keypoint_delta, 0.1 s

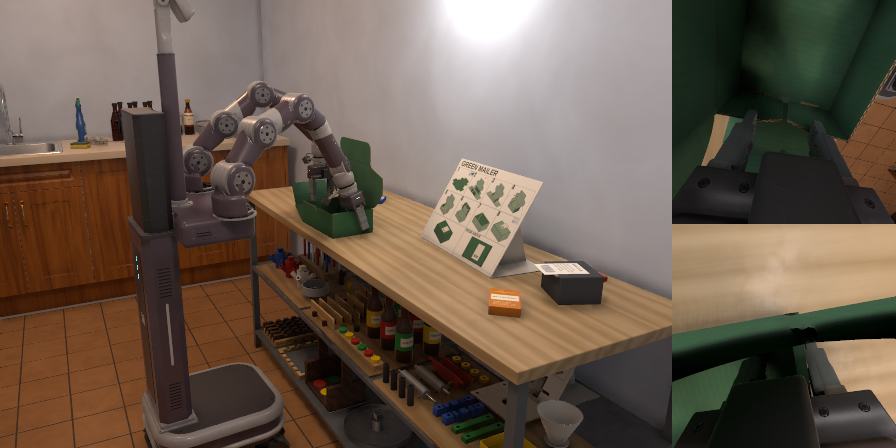R 82 571 1954, 33 94 3, 47 -13 -87, 46. L -57 512 2142, 1 100 1, -86 1 -52, 62. Base. Camera 602, 0 28 96, 100 1 0

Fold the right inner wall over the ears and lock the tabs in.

R505502495507498484492501513 L499510500507501503499499499 B500500500
